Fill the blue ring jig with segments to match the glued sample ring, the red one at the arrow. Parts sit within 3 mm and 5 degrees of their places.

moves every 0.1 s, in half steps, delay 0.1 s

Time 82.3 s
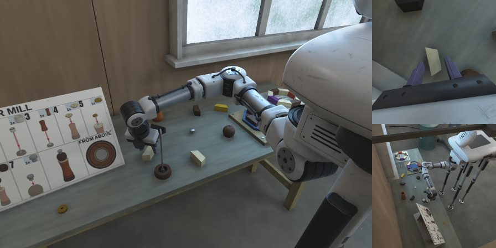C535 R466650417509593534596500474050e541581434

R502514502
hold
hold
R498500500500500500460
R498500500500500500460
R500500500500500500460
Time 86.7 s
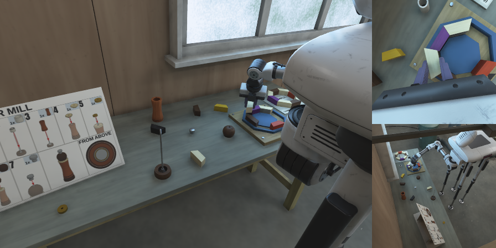C535 R579637487511593534595500469027e639573407

R497516496500500502500
R499524496
R502526498
R504528499
R506528499
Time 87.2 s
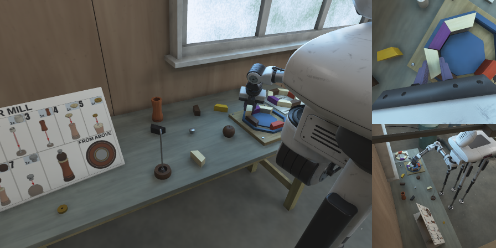C535 R579642486510593534595501469027e640576408

R504524499
R502518498
R498514500
R500510500
hold
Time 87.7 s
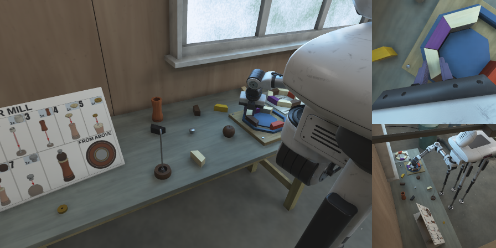C535 R580647486510593534595501469027e640579408

hold
hold
R498500500500500500523
hold
hold
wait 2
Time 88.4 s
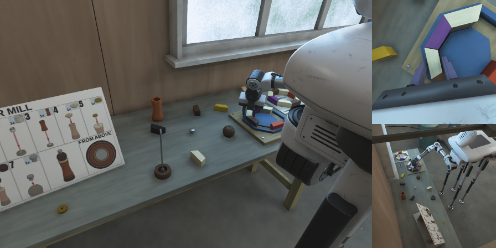C535 R579648486510593534595501469047e640580408

hold
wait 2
R498476498
R491452493502500500500e499470494
R469442490504500503500e492466501
R443446488505500505500e484474512
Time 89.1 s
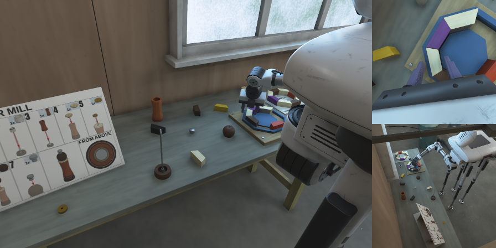C535 R579643485510593535595501469050e640577407

R419458489507498507500e477484523
R409470490509498509500e470492530
R418482491509498509500e474500527
R439494492507498507500e479502521
R466500496503498504500e488504513
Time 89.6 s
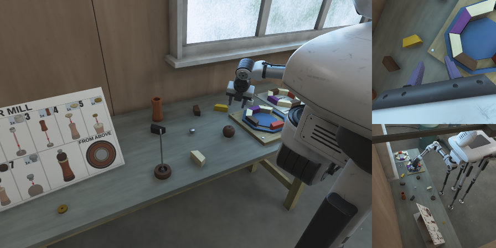C535 R560633482504591541595509471050e634573413

R488500498e496498503
Re500500500
R500500500
hold
hold
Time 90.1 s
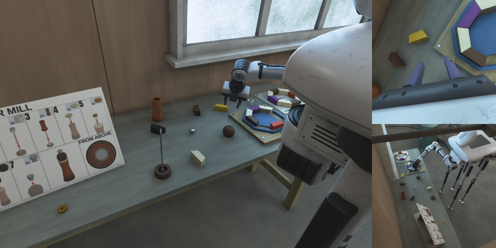C535 R555633481502591542595511471050e633573414

B499498500
B498494500
B497489500
B496485500
B494481500
